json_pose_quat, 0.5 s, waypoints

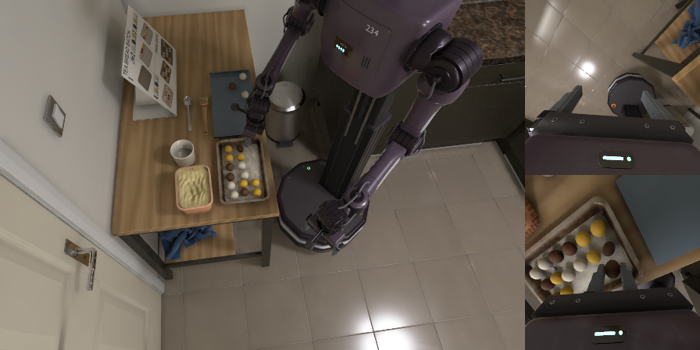R 321 -243 864, 21 -9 -97, -86 -48 -14, 27. L 423 240 911, 0 0 -100, 0 -100 0, 110. Base. Camera 824 379 2014, -33 -36 -87, -74 68 1
{"right": {"position": [0.321, -0.243, 0.864], "rotation": [0.017, -0.854, 0.508, -0.114], "gripper": 0.027}, "left": {"position": [0.423, 0.240, 0.911], "rotation": [0.002, -1.000, -0.001, 0.002], "gripper": 0.110}, "base": [0.000, 0.000, 0.000]}

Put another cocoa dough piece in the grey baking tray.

{"right": {"position": [0.377, -0.146, 0.862], "rotation": [0.000, -0.796, 0.605, -0.017], "gripper": 0.025}, "left": {"position": [0.423, 0.241, 0.911]}}
